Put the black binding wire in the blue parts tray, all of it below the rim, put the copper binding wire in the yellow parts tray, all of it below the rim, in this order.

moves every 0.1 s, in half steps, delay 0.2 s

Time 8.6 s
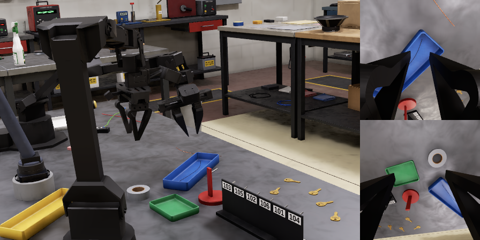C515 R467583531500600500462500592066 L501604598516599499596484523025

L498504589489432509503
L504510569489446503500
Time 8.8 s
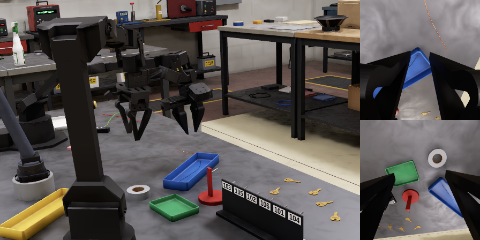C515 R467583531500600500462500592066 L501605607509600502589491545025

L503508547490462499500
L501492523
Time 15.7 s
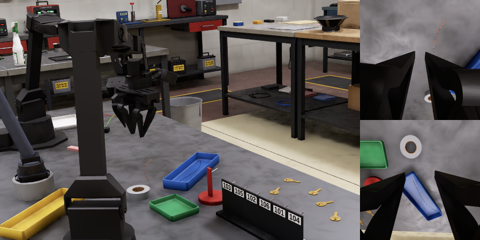C515 R467590555500600501433499574035 L454595602502600498599498486013

R490546647503426497500 L387458585
R490558642503432497500 L407464569
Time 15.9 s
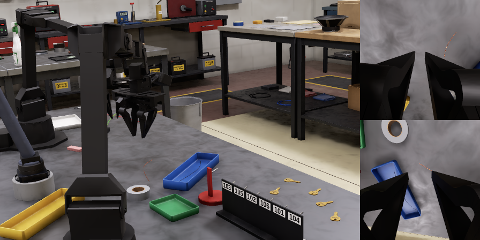C515 R467595570500600502415499553027 L442590612501600498599499486013

R490566630503440497500 L428470553499500499500
R493562603504456498500 L454478531
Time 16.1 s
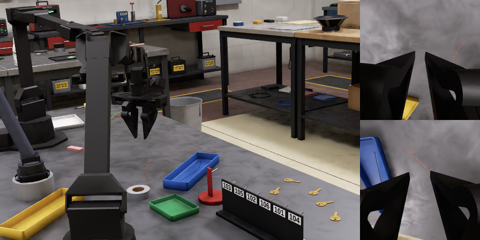C515 R466599578501600502408500539027 L435588618501600498599498486013

R494544574504470498500
R496518545
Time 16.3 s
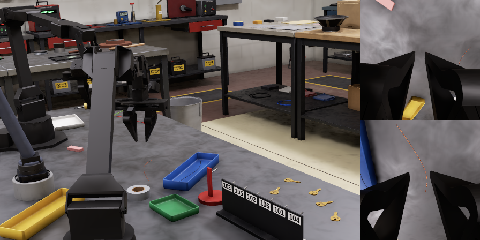C515 R465606589501600502402500521027 L429586623501600498599498486013

R498498526
L497488500
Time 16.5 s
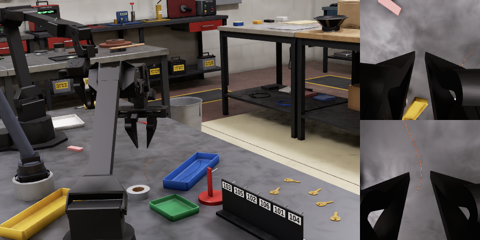C515 R465612595501600501401501511027 L426586624501600498599499486013

hold
R499486507504498498492
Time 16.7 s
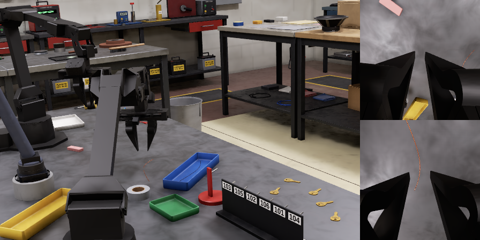C515 R465614598501600501400501508027 L426586624501600498599499486013

R500504503503500500500
R501526499
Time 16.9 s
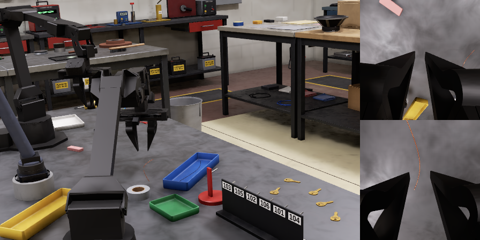C515 R465614598501600502400501508027 L426586624501600498599499486013

R500544497500500500500
R499546501
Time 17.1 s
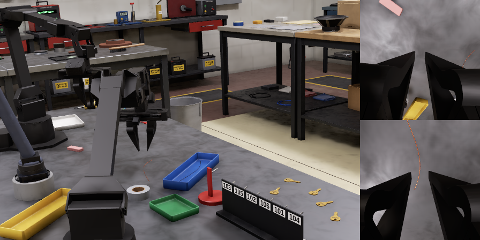C515 R465614598501600502400501508019 L426586624500600498599499486013

R497540503500500500500
R497538500
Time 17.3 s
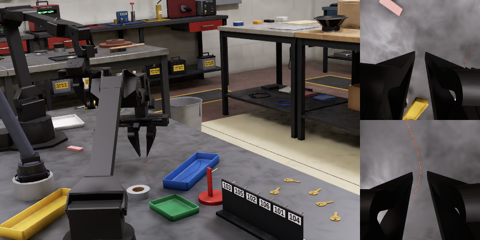C515 R465619597501600501400501508019 L426586624500600498599499486013

R497522500500500500500
hold
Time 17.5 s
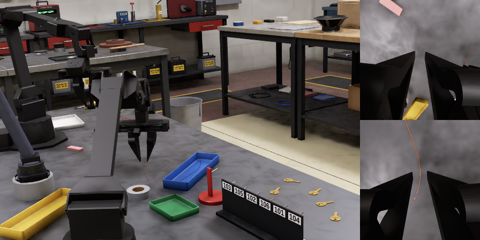C515 R465623597501600500400501508019 L426586624500600498599499486013

hold
R497504503501500499481
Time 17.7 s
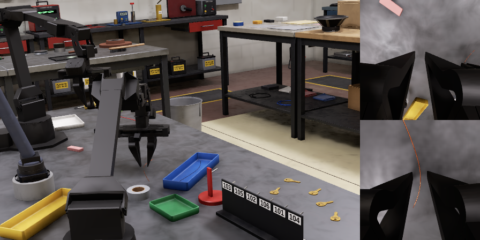C515 R465625597501600500400501508019 L426586625500600498599499486013

hold
hold
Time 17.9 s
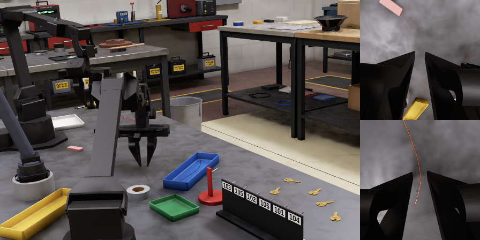C515 R465625597501600500400501508019 L426586625500600498599499486013

hold
hold
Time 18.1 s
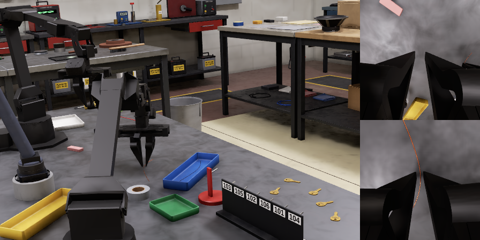C515 R465625597501600500400501508005 L426586625500600498599499486013

hold
R503478500503502500500
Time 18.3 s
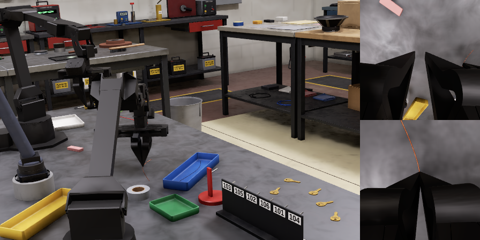C515 R464625597501600500400501508000 L426586625500600498599499486013

R504434498506502500500
R500394497508502500500
R494358497
R490338502514500500500
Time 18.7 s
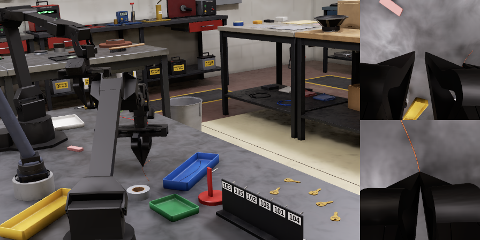C515 R464625596501600499400501508000 L426586625500600498599499486013

R487344505
R487368505514500500500
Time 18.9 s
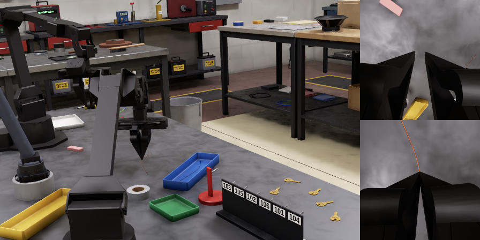C515 R464615595501600499400501509000 L426586625500600498599499486013

R490400505514500500500
hold
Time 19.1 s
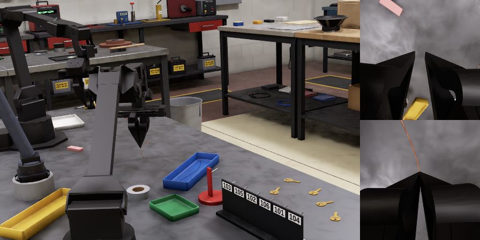C515 R463609595501600500400501508000 L426586625500600498599499486013

R499440507
R499448507
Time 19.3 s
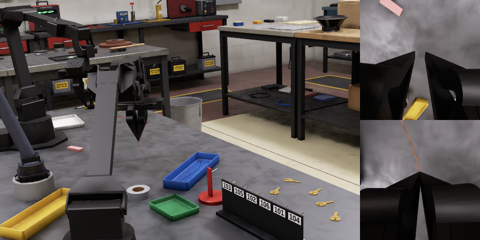C515 R463605595501600500400501509000 L426586625500600498599499486013

hold
hold
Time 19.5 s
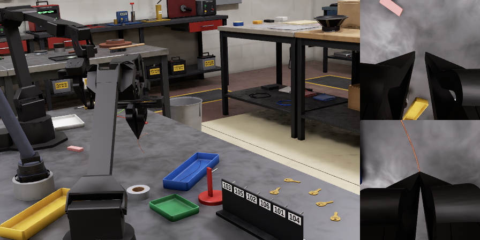C515 R463604595501600501400501508000 L426586625500600498599499486013

R487452490510502504500
R474454470509504508500
R453454439508508515500
R434454413509512522500
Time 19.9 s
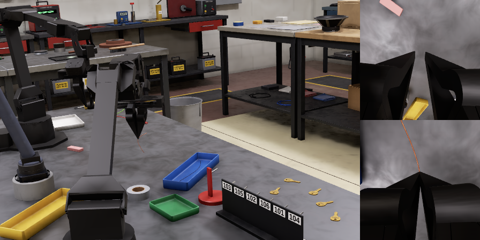C515 R462604595501600501400501509000 L426586625500600498599499486013

R419460394509516531500
R412468381510520536500
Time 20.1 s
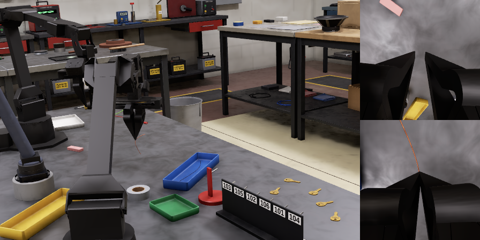C515 R460603591498600500401498511000 L426586625500600498599499486013

R409474375511524541500
R409478375511526544500
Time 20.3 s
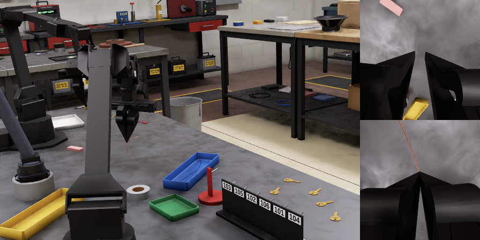C515 R454603582491600501402491515000 L426586625500600498599499486013

R409480375513528545500
R410484377513528545500
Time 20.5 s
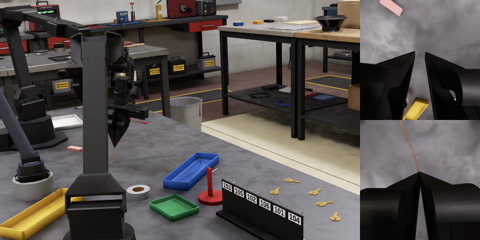C515 R447603572480598502404480521000 L426586625500600498599499486013

R410490380514526543500
R409496381515524542500
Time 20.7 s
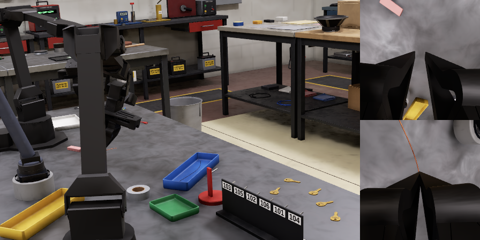C515 R440603562469595506409469528000 L426586625500600498599499486013

R409500384515522536500
R415502392512520531500
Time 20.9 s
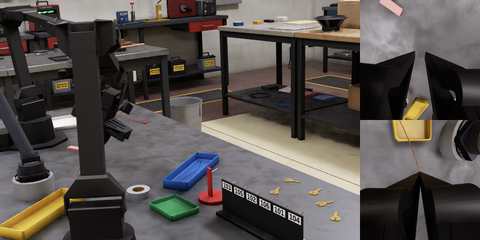C515 R433603552459590511416458533000 L426586625500600498599499486013

R432502412511516524500
R453500436
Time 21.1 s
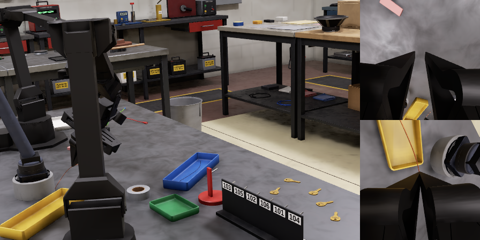C515 R426604542450585516423448537000 L426586625500600498599499486013

R473496464
R487492485506504505500
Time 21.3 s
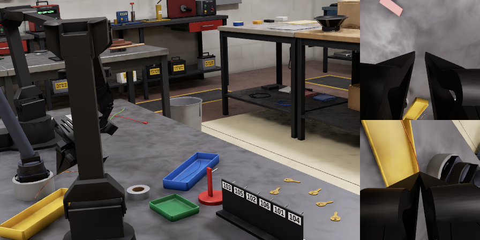C515 R419605534445581520428442539000 L426586625500600498599499486013

hold
hold
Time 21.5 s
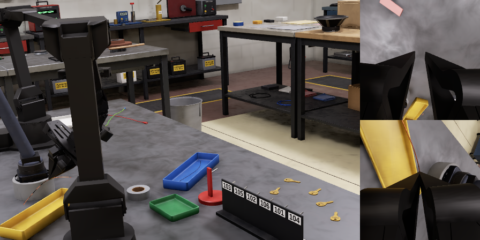C515 R417606530444580522431440540000 L426586625500600498599499486013

R499492501
R501514501503504503500
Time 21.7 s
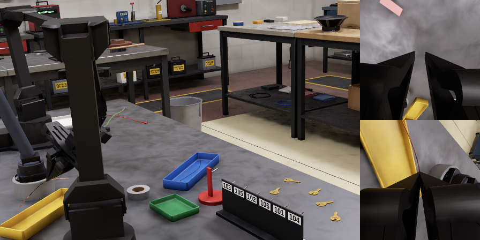C515 R416606529443579522431439540000 L426586625500600498599499486013

R501540501502506504500
R503562503
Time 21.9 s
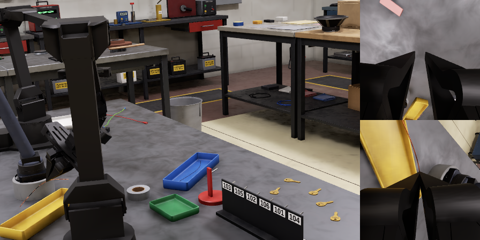C515 R416607529443579522432439540000 L426586625500600498599499486013

R506570503501506501500
R504560501501506501500
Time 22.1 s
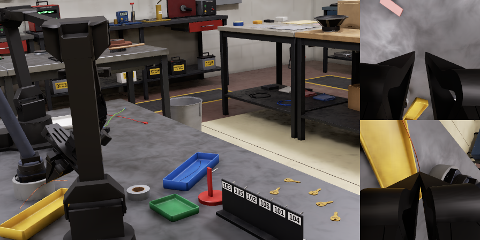C515 R416609529442578523432438539000 L426586625500600498599499486013

R504548501
R503528503
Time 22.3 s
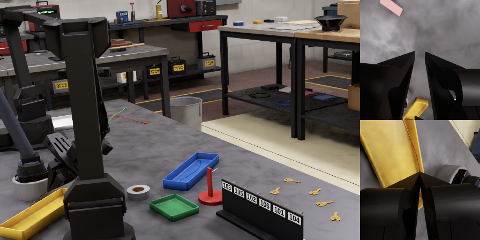C515 R416614529442578524433438540000 L426586625500600498599499486013

R503514503
hold
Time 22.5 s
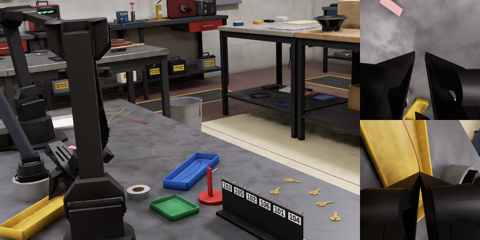C515 R417619529442578524433437540000 L426586625500600498599499486013

hold
hold
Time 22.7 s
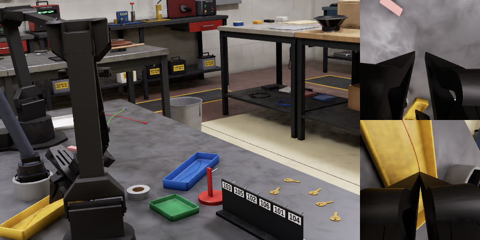C515 R417621529442578525433437541000 L426586625500600498599499486013

R500502503
R500506503500502500513
R500506503
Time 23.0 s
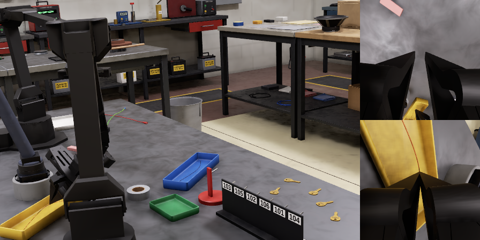C515 R417621529442578525434437541000 L426586625500600498599499486013

hold
hold
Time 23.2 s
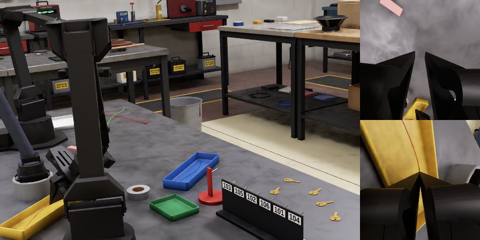C515 R417621529442578525434437541001 L426586625500600498599499486013

R501496501
R507476498503500500500
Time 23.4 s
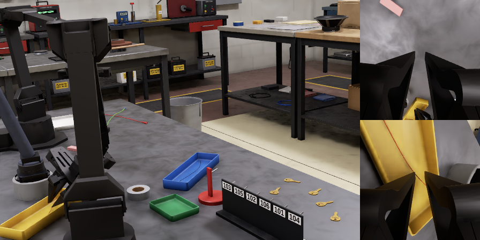C515 R417622529442578525434437542013 L426586625500600498599499486013

R514446500504502501500
R528406505504500496500
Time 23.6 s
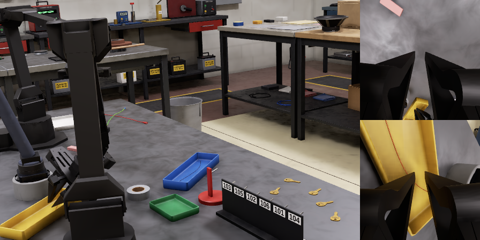C515 R417622529442578525434437542013 L426586625500600498599499486013

R544376509504498487500
R570370516499496469500
